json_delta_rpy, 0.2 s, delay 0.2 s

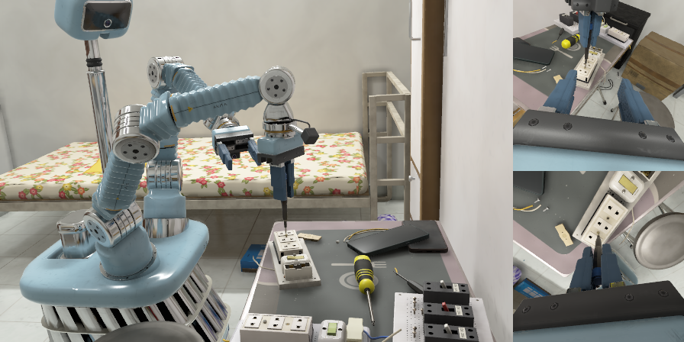R 535 -369 141, 0 0 -100, -52 -85 0, 14. L 426 -228 175, 43 -84 -34, -89 -46 0, 61. Camera 671 -1383 474, -18 95 -27, 98 16 -7

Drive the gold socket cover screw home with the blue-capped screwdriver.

{"right": {"position": {"x": 0.3, "y": -0.1, "z": -0.5}, "rotation": {"roll": 0.0, "pitch": -0.2, "yaw": -21.2}, "grip": 0.01}}
